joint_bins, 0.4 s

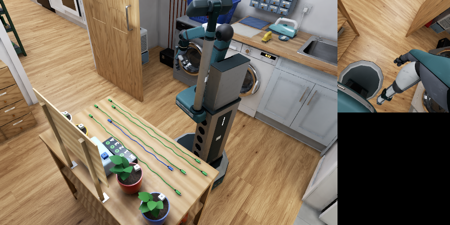R joints 0 -17 136 59 0, 298 15 159, -57 0 -82, 82 0 -57, 96, tips 15 -12 123, 21 106 124, 4 106 125. Torso joints 517. Base. Camera -774 957 1038, 57 -45 -69, -58 -81 4

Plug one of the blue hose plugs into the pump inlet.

128 128 128 128 128 255 128 128 128 128 128 128 128 128 128 128 149 130 176
